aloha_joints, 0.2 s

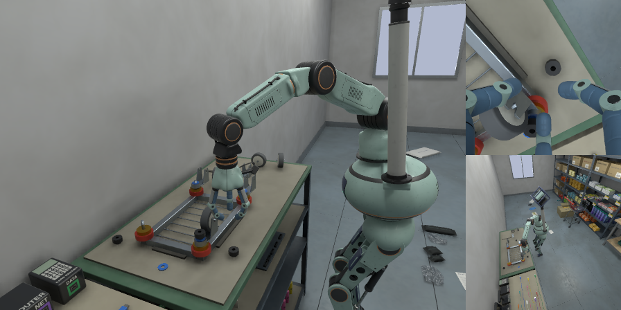R joints -57 55 54 -6 68 -53, 359 557 142, 0 -1 -100, -38 93 -1, 43, tips 0 -35 146, 23 13 145, -23 13 146. Torso joints 301. Base. Camera 18 1272 607, 39 -86 -34, -92 -40 -4
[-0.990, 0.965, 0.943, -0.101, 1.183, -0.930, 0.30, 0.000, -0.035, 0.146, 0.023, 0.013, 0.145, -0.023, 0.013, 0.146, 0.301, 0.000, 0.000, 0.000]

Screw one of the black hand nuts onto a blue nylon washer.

[-1.001, 1.029, 0.950, -0.095, 1.113, -0.973, 0.24, 0.000, -0.029, 0.146, 0.022, 0.013, 0.145, -0.022, 0.013, 0.145, 0.301, 0.000, 0.000, 0.000]
